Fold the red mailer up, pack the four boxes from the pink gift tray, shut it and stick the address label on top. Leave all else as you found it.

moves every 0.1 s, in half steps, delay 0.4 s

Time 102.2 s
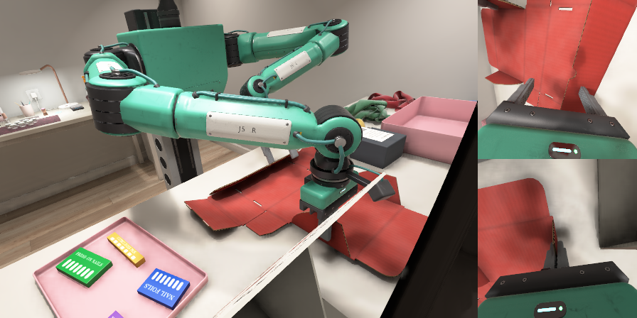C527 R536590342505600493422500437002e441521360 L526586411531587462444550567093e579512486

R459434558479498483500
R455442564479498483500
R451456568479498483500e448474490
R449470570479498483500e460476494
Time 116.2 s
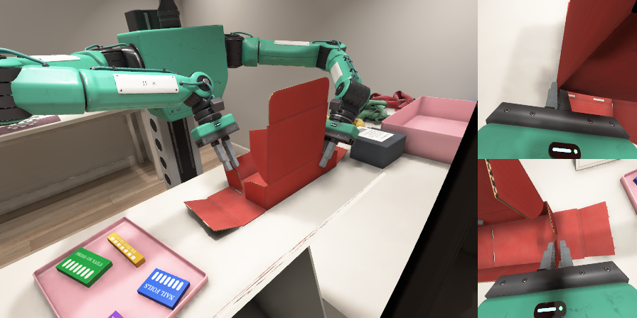C527 R490578390535588468424506435012e401511350 L551590405453580462437500577002e589530517

R511512515480506495500
R512524503488504497500
R519550481
R528568465498500498500
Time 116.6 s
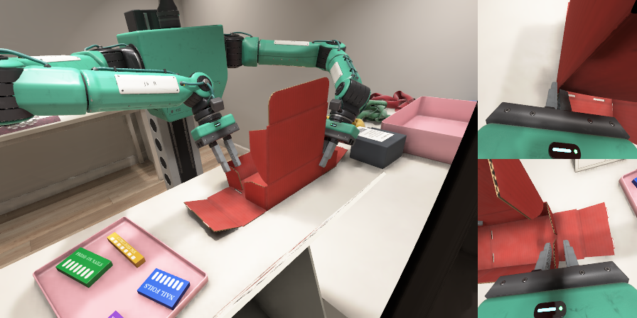C527 R490578391536586463424503435046e406511351 L551590405453580462437500577002e589530517

R528566463e504534500
R523554469e508524502
R519534477
R515524483
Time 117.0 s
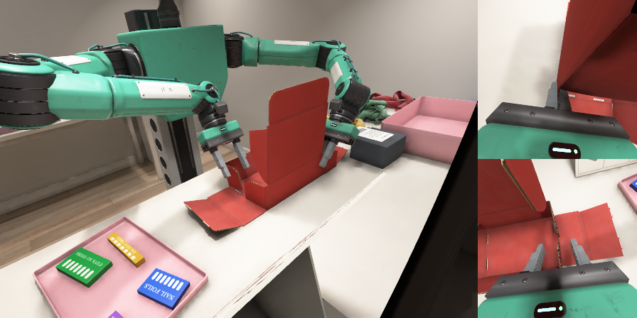C527 R494586390536582456422500437054e412517351 L551590405453580462437500577002e589530517

R506516490
hold
hold
hold
